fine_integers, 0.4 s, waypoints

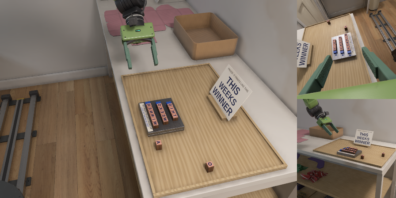R 834 90 161, 5 -76 -65, -100 -6 0, 79. Camera 724 -653 651, 13 75 -65, 98 -17 -1
83425,8991,16125,17676,-16620,8215,7950

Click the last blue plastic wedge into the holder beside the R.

83449,9664,16724,17664,-16605,8205,7950
